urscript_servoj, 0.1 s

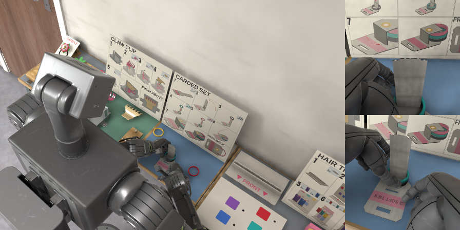R joints 11 37 -58 107 12 -40 78, 382 -43 17, -11 54 -84, 99 1 -12, 39, tips 13 5 104, 13 74 105, 5 37 62, -8 34 55, -18 33 50. L joints 3 12 -42 95 -18 -45 93, 458 -5 20, 23 -57 -79, -91 -41 3, 30, tips 14 -9 104, 13 -67 105, 5 -37 58, -8 -35 51, -18 -34 46. Torso joints 834. Base. Camera -175 -412 1275, 51 33 -79, 62 -78 7
servoj([0.1909, 0.6535, -1.0170, 1.8624, 0.2096, -0.7063, 1.3556]) # right
rq_move(133) # right
set_thumb([0.013, 0.005, 0.104]) # right
set_index([0.013, 0.074, 0.105]) # right
set_middle([0.005, 0.037, 0.062]) # right
set_ring([-0.008, 0.034, 0.055]) # right
set_little([-0.018, 0.033, 0.050]) # right
servoj([0.0460, 0.2123, -0.7370, 1.6516, -0.3078, -0.7941, 1.6154]) # left
rq_move(160) # left
set_thumb([0.014, -0.009, 0.104]) # left
set_index([0.013, -0.067, 0.105]) # left
set_middle([0.005, -0.037, 0.058]) # left
set_ring([-0.008, -0.035, 0.051]) # left
set_little([-0.018, -0.034, 0.046]) # left
set_torso([0.834])
set_base([0.000, 0.000, 0.0000])

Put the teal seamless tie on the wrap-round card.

servoj([0.1952, 0.6531, -1.0187, 1.8643, 0.2190, -0.7182, 1.3555]) # right
rq_move(134) # right
set_index([0.011, 0.074, 0.105]) # right
servoj([0.0429, 0.2289, -0.7340, 1.6771, -0.2912, -0.8061, 1.6080]) # left
rq_move(150) # left
set_thumb([0.013, -0.006, 0.104]) # left
set_index([0.013, -0.071, 0.105]) # left
set_middle([0.005, -0.037, 0.059]) # left
set_ring([-0.008, -0.035, 0.052]) # left
set_base([0.000, 0.000, -0.0001])
